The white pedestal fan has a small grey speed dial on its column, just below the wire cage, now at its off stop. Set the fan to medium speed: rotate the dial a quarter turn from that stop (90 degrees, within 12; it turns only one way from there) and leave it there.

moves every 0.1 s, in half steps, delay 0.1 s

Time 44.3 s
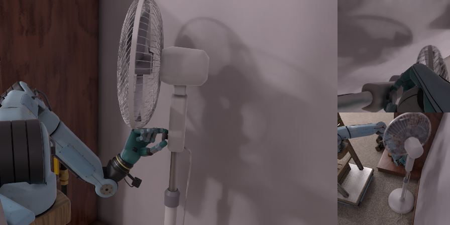C522 R507660589575452455506437577010t515529624i516563625m507545563r490543556l478542551e411628558

hold
hold
hold
R496498499t502507498i501493498
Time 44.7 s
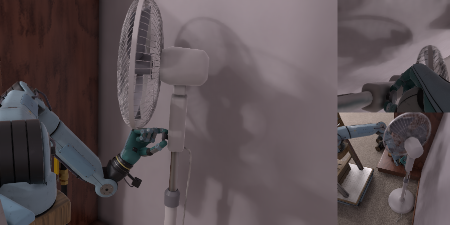C522 R507660589575452455506437577010t515529624i516563625m507545563r490543556l478542551e411628558

Rt499500500i500499500
R494498500t500499500i500501500
R492498502
R492498502t500499500i500500499
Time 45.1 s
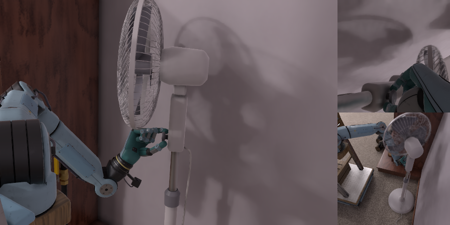C522 R506660589575452455506437577014t516527624i516566626m507545563r490543556l478542551e410628558

R492498500
R485498500t500496500i500503500m500500501e479508493
R477498500t500491500i500508500m500499505r500499502l500500503e468514488
R458502499t500489500i500511500m500500506r500498506l500499504e449520481
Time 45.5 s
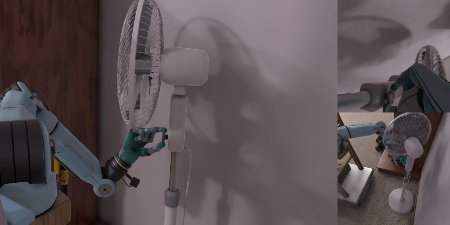C522 R504660589575452455506437577019t515523624i515570625m507544564r490543556l478542551e408629557

R442508493t500493500i500508500m500500506r500499504l501498506
R420516481t500498500i500503500m500500506r501497504l501499503
R409522465500500500500m500499505r500499505l500499502e416520461
R405526452r500499505l500500502e410526455
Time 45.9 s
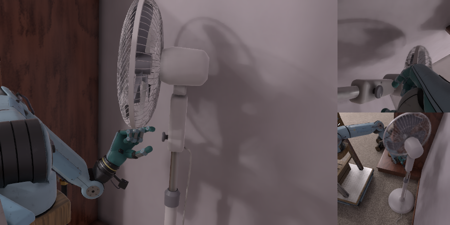C522 R492663587576452455506437577029t515516624i515578625m507544572r490540562l478540556e397631553

R410526446m500500502
R428522450e433516461
R446514461l501500501e444522462
R469508478e463520473
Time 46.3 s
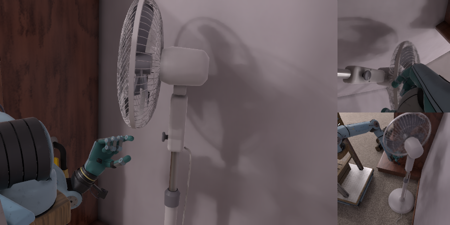C522 R479667579576452456506437578029t515517624i515577625m507544574r490540566l478540558e384635546

Re481512485
Rl500499501
hold
hold
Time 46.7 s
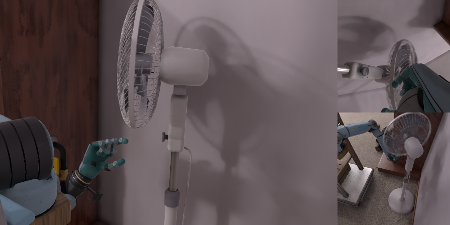C522 R477668577576452455506437578029t515517624i515577625m507544574r490540566l479539559e381637544

hold
hold
hold
hold
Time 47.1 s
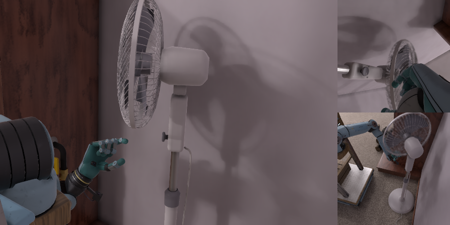C522 R477668577576452455506437578029t515517624i515577625m507544574r490540566l478539560e381637544

hold
hold
hold
hold
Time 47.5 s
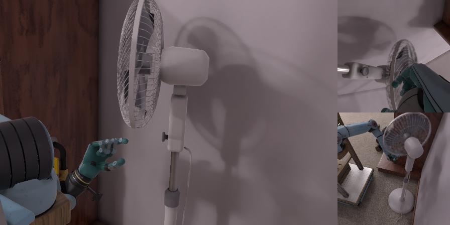C522 R477668577576452455506437577029t515517624i515577625m507544574r490540566l478539560e381637544

hold
hold
hold
hold
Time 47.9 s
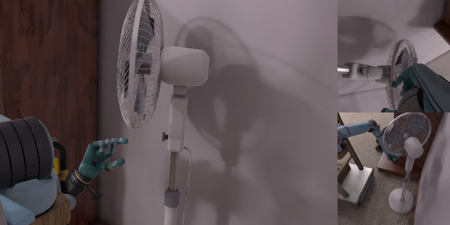C522 R477668577576452455506437577029t515517624i515577625m507544574r490540566l478539560e381637544

hold
hold
hold
hold
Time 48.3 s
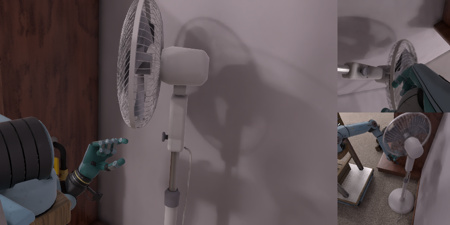C522 R477668577576452455506437578029t515517624i515577625m507544574r490540566l478539560e381637544

done
